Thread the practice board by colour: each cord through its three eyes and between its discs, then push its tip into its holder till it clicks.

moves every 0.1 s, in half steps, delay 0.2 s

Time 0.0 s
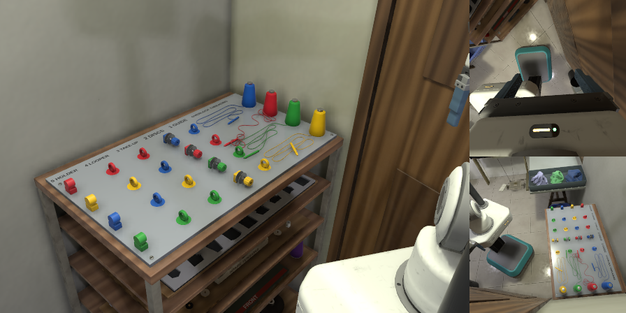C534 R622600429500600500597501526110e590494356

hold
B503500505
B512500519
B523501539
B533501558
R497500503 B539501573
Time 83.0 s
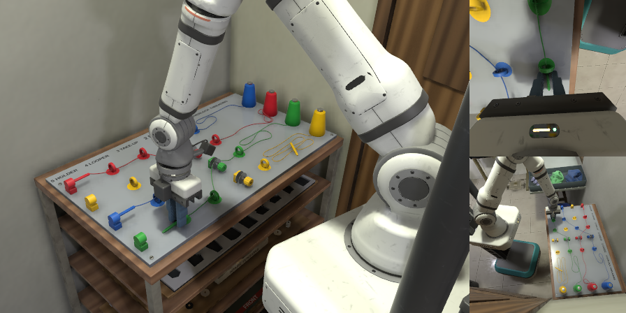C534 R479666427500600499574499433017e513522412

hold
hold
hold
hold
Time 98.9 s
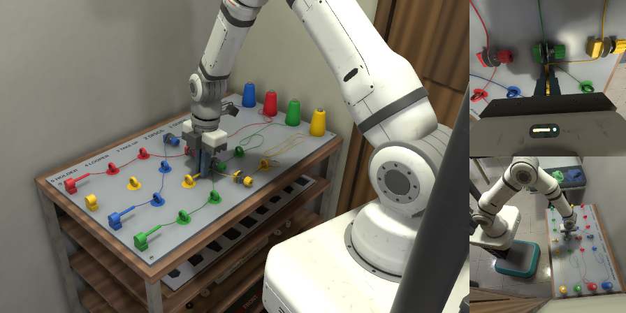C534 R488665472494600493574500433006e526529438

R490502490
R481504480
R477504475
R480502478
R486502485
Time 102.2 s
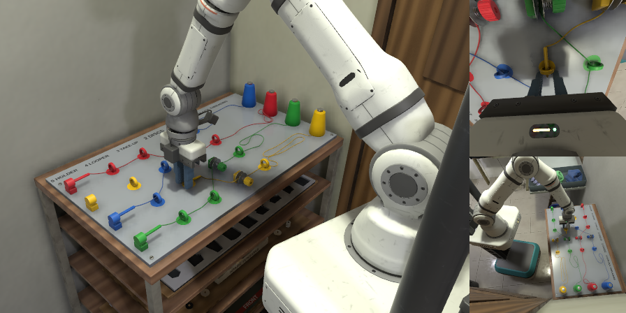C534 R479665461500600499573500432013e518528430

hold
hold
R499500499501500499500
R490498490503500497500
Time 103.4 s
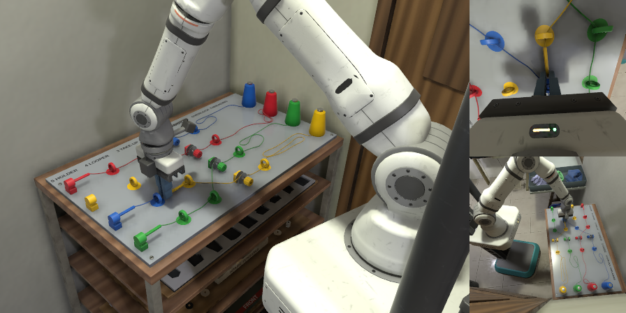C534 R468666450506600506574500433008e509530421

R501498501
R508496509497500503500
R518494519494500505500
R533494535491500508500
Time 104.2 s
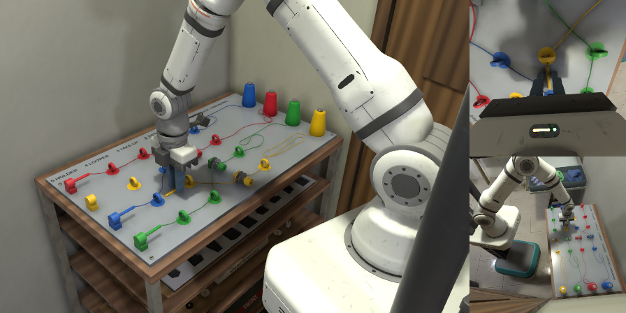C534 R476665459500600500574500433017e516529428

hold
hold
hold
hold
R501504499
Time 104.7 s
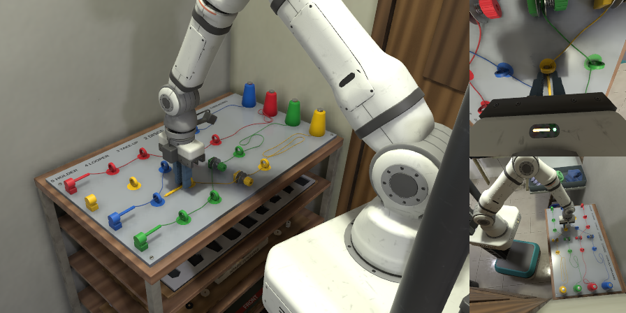C534 R478665461500600500574500433017e517529430

R503508500500500500483
hold
hold
hold
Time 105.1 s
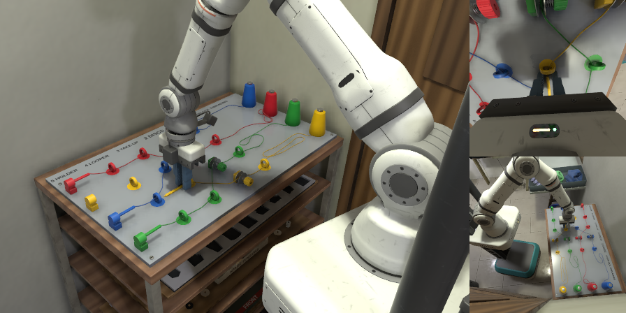C534 R478666461500600500574500433017e517529430

hold
hold
hold
hold
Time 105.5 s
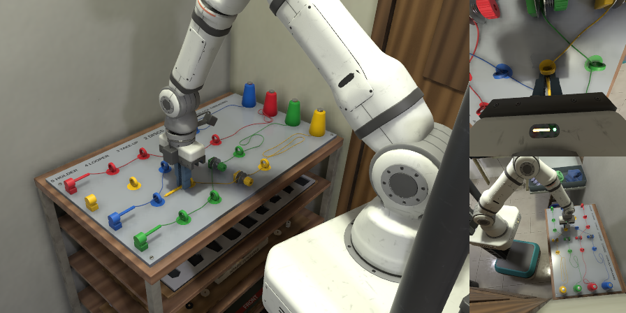C534 R478666461500600500574500433006e517529430

R500498500
R497492503
R491486505
R477486516
R459490530
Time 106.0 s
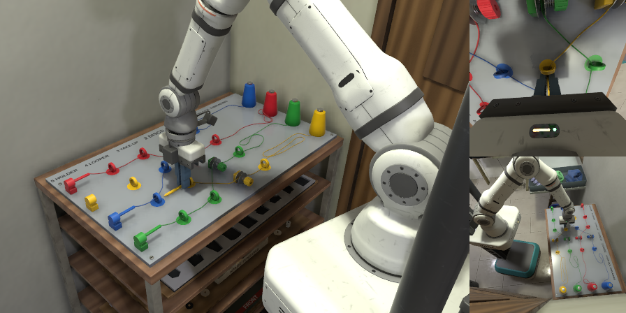C534 R478665461500600500574500433006e517529430

R440498545
R430502551
R441504542
R461504528
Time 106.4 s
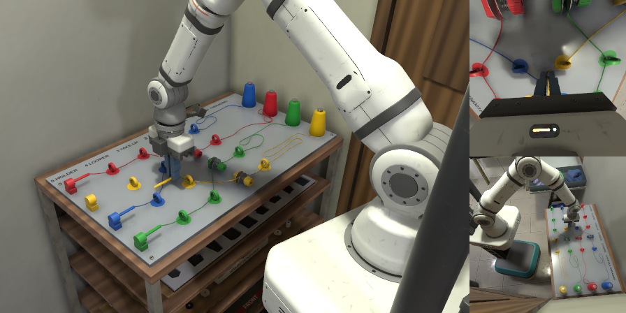C534 R467664468500600499574499433006e513535433

R483502514
hold
hold
hold
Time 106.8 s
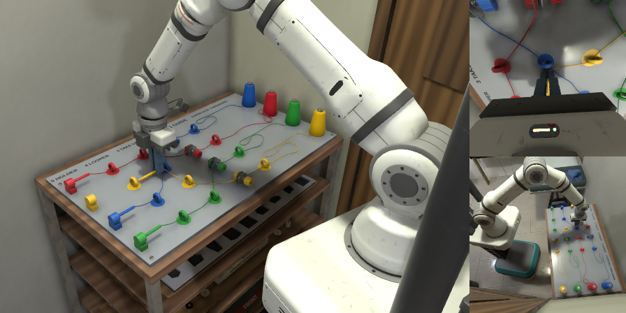C534 R460665474500600499574499433006e511539434

hold
R490500490
R480500478501500499500
R467502465
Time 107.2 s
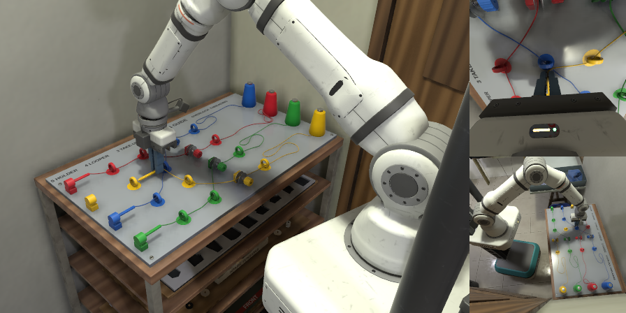C534 R460665473500600499574500433006e510539434

R460504458501500499500
R466504463501500499500
R475502474
R485500484
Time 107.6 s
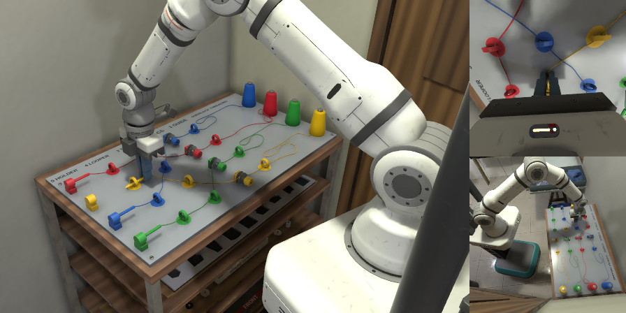C534 R452665465502600501574499433006e506540429

R493498493500500500529
R497498497
hold
hold
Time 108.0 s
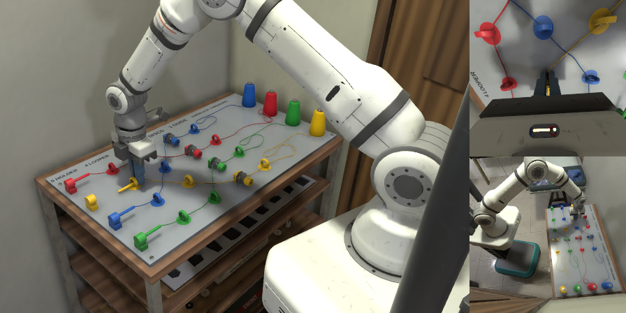C534 R450665463502600501574500433013e505541428

R501500499
hold
R499500499
R490500490499500501500
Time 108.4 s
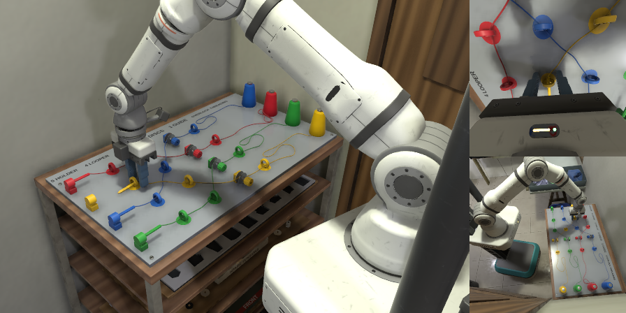C534 R450665463502600501574500433035e505541428

R482500478
R478500474499500501500
R480500478499500501500
R488500487499500501500
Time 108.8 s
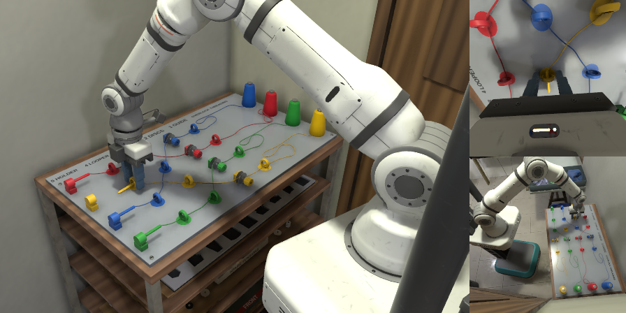C534 R447666459501600500574500433035e503541426

hold
hold
hold
hold
R500502500500500500485
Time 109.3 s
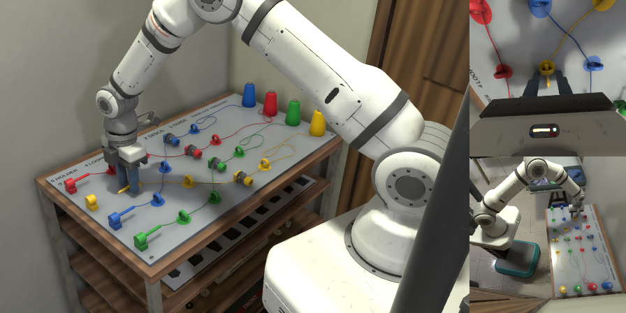C534 R445666457500600500574500433035e503541425

R499504499499502501465
hold
R501500499500500500500
R501500499
hold
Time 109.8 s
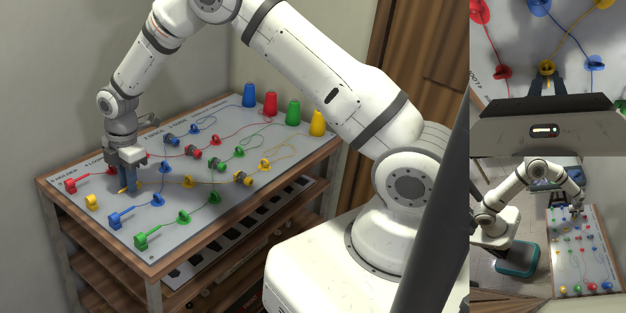C534 R445666457500600499573499432013e502542425

hold
R499500499
R492496491499500501500
R484490482497500503500
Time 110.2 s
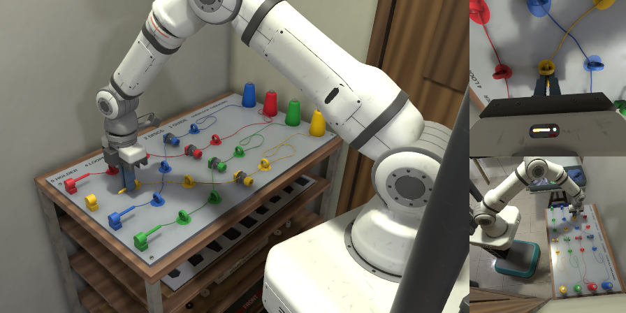C534 R445666457500600499573499432006e502542425

R470482468494500505500
R462478456491500508500
R466482461493498507500
R478488474494498505500
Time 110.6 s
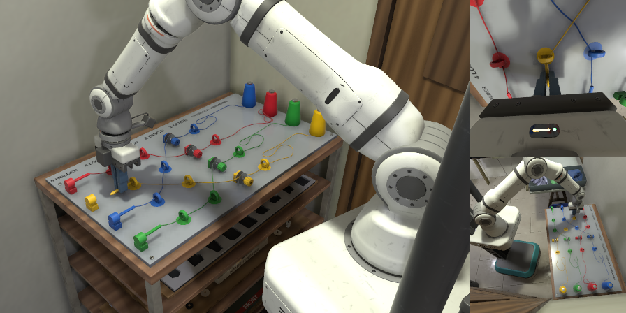C534 R440663451496600495574499432006e501541422

R489494488497500503500
R496496496
hold
hold
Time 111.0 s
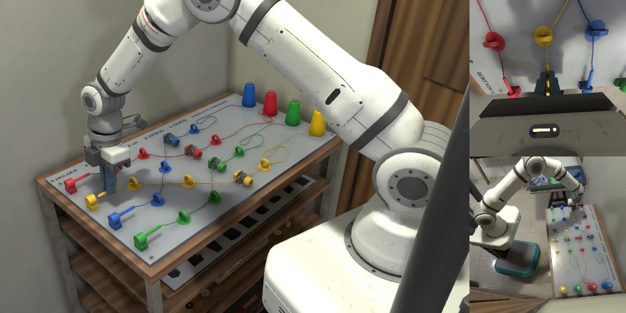C534 R436661447494600493574499433006e501540421

hold
R496500496
R490500490
R488498487
R486498485
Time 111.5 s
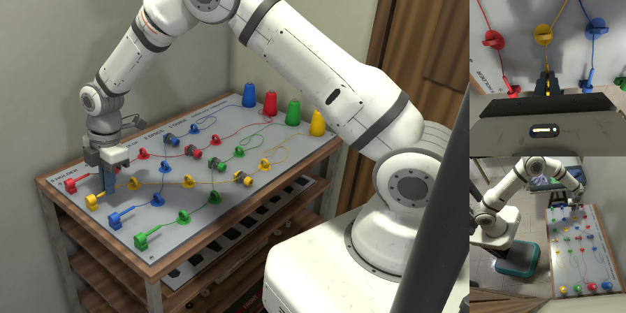C534 R435661446494600493574499433006e501540420

R488498487
R488500487
R489500488
R489500488
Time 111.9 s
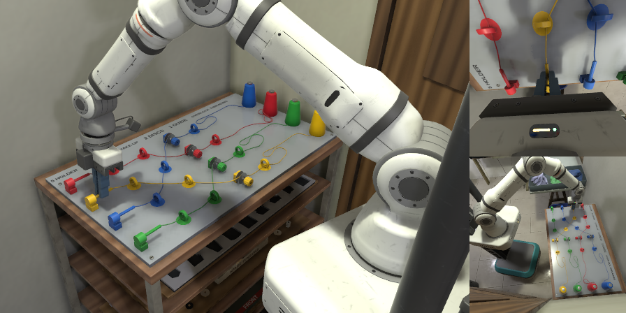C534 R433661443494600493574499433006e499541418

R488500487
R489500488
R492500491500500503500
R495500494500500503513
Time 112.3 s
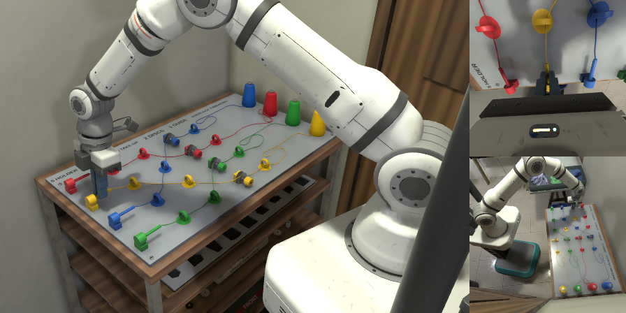C534 R433661443495600493574499432006e499542418

R496500496
hold
hold
hold
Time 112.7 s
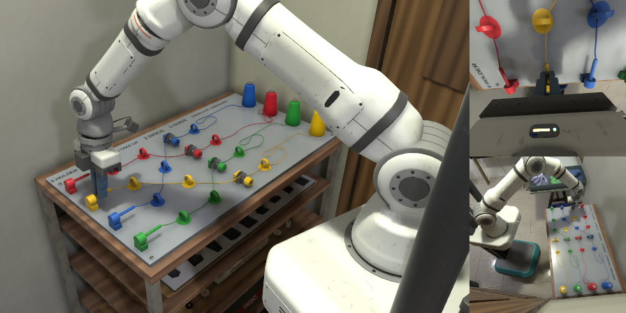C534 R432661443494600494574500433015e499541418

hold
hold
hold
R503484503
R507466507500500500540
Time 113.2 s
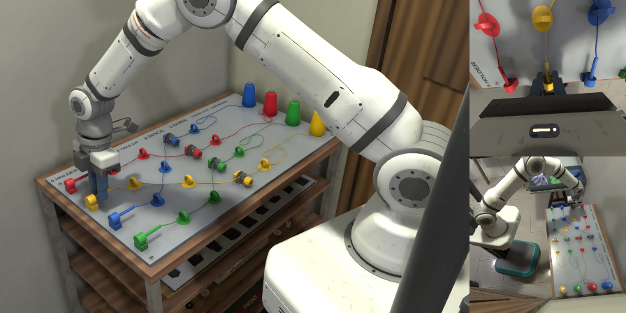C534 R432661443494600493574500432019e499541418

R518442516500500500540
R529426528500500500540
R537420539500500500540
R541428544500500500538
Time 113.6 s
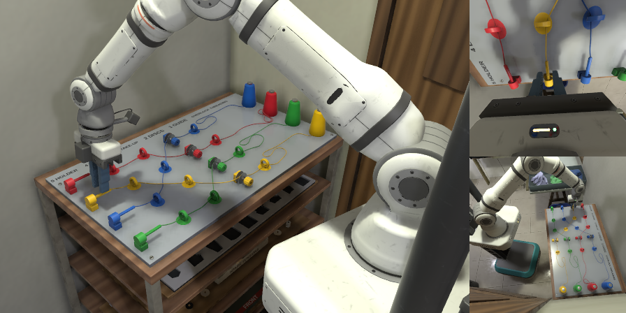C534 R435652445494600493574500432027e505534418

R533448535
R522466523
R511484512
hold
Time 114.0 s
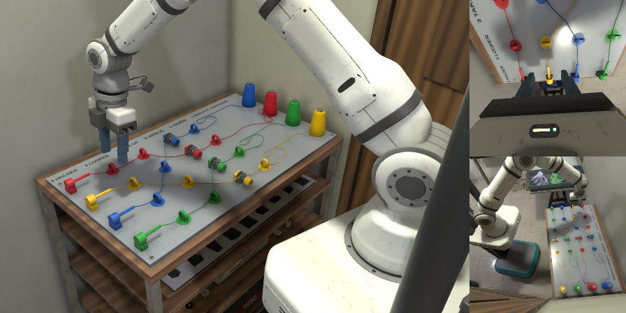C534 R442639453493600493574500432063e512527420

hold
hold
hold
hold
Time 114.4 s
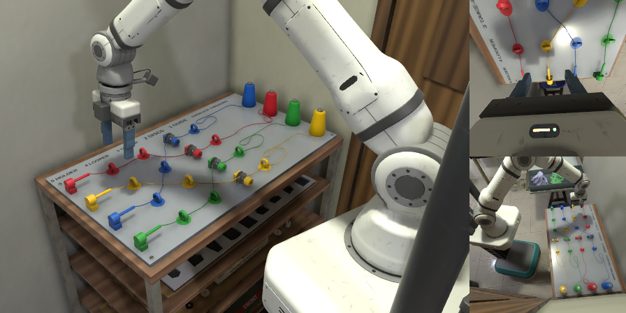C534 R443638454494600493574500432070e513526420

hold
hold
hold
hold
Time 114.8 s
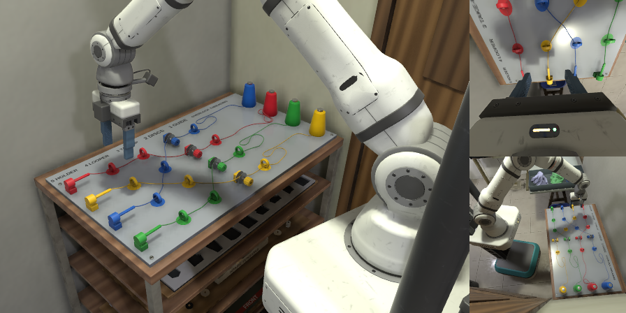C534 R443638454494600493574500433070e513527420

hold
hold
hold
hold
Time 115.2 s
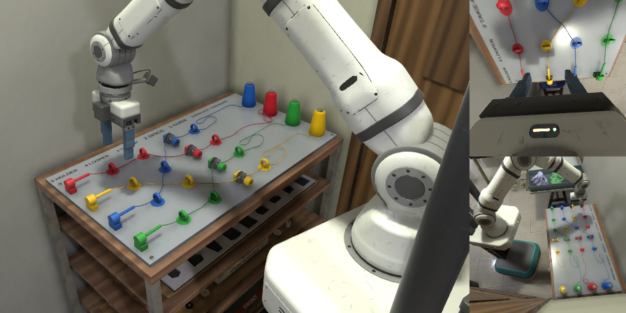C534 R443638454494600493574500433070e513527420

done
